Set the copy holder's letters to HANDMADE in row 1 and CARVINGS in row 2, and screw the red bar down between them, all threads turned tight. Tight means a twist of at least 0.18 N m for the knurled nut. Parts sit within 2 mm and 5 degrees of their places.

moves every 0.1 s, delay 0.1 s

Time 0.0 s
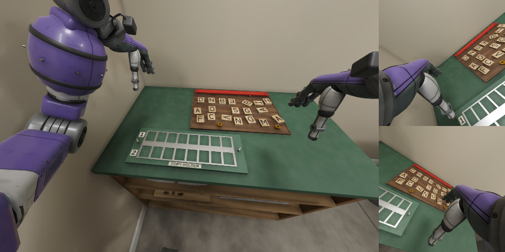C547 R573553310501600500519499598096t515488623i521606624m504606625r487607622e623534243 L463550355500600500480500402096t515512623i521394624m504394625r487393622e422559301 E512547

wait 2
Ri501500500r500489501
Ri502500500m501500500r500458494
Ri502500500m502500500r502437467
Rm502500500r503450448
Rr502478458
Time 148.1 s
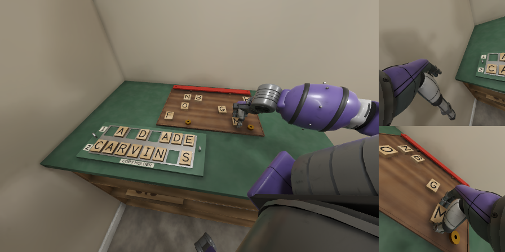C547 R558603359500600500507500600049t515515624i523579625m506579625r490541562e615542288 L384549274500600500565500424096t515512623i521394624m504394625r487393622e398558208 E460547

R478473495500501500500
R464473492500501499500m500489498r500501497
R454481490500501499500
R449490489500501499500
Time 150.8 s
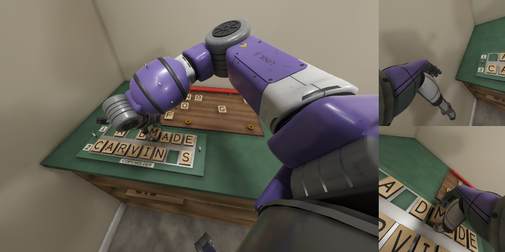C547 R465598336505600502514497599049t515515624i523578625m506578625r490542556e525523335 L384549274500600500565500424096t515512623i521394624m504394625r487393622e398558208 E460547

R498506500500498498500
R499507499
R500507499
R500505500
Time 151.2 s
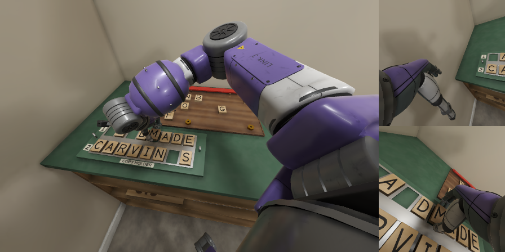C547 R465600336507600502512497599049t515515624i523578625m506578625r490542556e524524335 L385549274500600500565500424096t515512623i521394624m504394625r487393622e398558208 E460547

R500503500
R500502500
hold
R498500499
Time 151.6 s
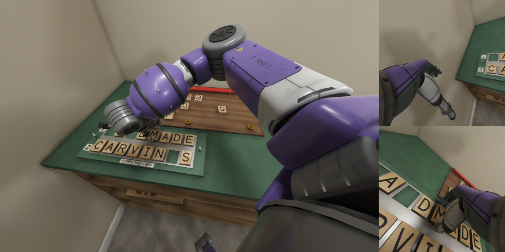C547 R465601336506600502512497599049t515515624i523578625m506578625r490542556e523525335 L384549274500600500565500424096t515512623i521394624m504394625r487393622e398558208 E460547

R497500498
R498501498500500501500
R499501499499500502500
R500502500498500504500
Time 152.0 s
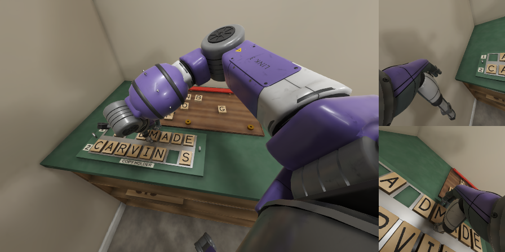C547 R464601336506600502512497599049t514515624i523579625m506579626r490542556e523525335 L384549274500600500565500424096t515512623i521394624m504394625r487393622e398558208 E460547

R501503501498500504500
R501502500499500503500
hold
R500501500
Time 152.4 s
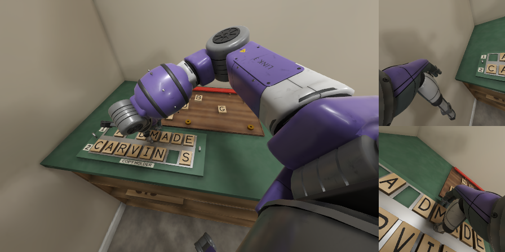C547 R464602336501600500512500599049t514515624i523579625m506578625r490542556e526526336 L384549274500600500565500424096t515512623i521394624m504394625r487393622e398558208 E460547

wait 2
R500500500t501511499i500495500m500494499
Rt499500500i499500500m500499500
R500499500t500499500i500501500m500501500
R500498500t500499500i500502500m500502500
R500495501t500499500i500502500m500502500e501494500
R502491502t500498500i500503500m500503500e503490500
R510482505500499500500t500495500i500505500m500505500r500499504
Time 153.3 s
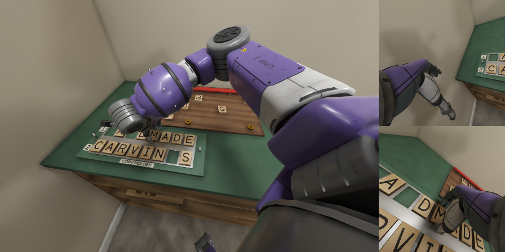C547 R464601336501600500512500599054t514512624i523581625m506581626r490542556e526525336 L384549274500600500565500424096t515512623i521394624m504394625r487393622e398558208 E460547

R519476511i500503500r500498506
R531480518t500497500r500498506
R539488522r500499506
R544494525500499500500t501500500e554497500
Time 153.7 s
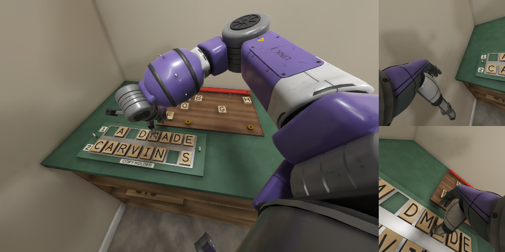C547 R474593342501600500511500599062t514508624i523585625m506585626r490540562e542520337 L384550274500600500565500424096t515512623i521394624m504394625r487393622e398558208 E460547

R544498526e554499496
R546500526500499500500r500500501e554502492
R545499526e553505488
R546502526500499500500i501500500e552508485
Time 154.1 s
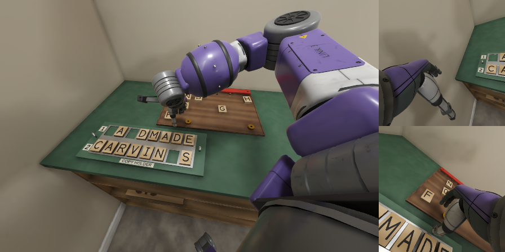C547 R490591351501600500510500600063t515508624i523585625m506586626r490540565e559519335 L385549274500600500565500424096t515512623i521394624m504394625r487393622e398558208 E460547

R545501526e549508482
R546500526e546511479
R546499526500500500500e543512477
R544500526500499501500e538511477
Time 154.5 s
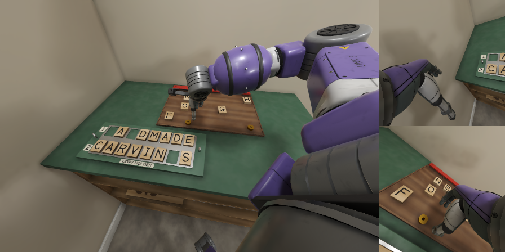C547 R512592364501600500509500600062t515508624i524585625m506586626r490540566e585525325 L384549274500600500565500424096t515512623i521394624m504394625r487393622e398558208 E460547

R544501526
R545504526501499500500
R546508525
R540513522
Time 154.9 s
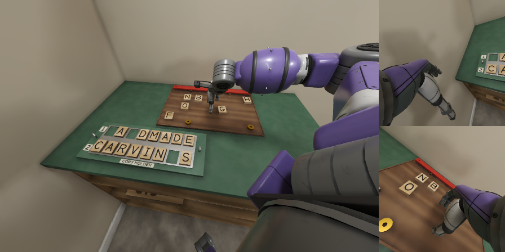C547 R529592374500600500507500600063t515508624i524585625m506586626r490540566e595529318 L384549274500600500565500424096t515512623i521394624m504394625r487393622e398558208 E460547

R534515519500500500500
R522513513
R512508507
R504503503
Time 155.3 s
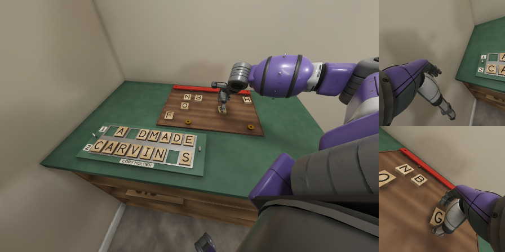C547 R543598382500600500507500600063t515508624i524585625m506586626r490540566e600531313 L384549274500600500565500424096t515512623i521394624m504394625r487393622e398558208 E460547

hold
hold
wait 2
R500502500
R500505500
